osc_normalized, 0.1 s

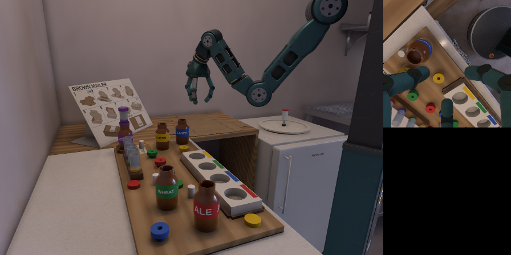R 461 202 1132, 0 0 -100, -100 3 0, 55, tips 0 -36 152, 31 18 152, -31 18 152. Base. Camera -243 945 1314, 68 -68 -28, -71 -71 0

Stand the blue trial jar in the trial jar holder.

[0.019, -0.048, 0.000, 0.007, 0.002, -0.017, 0.25, 0.000, 0.000, 0.000, 0.000, 0.000, 0.000, 0.000, 0.000, 0.000, 0.000, 0.000, 0.024]
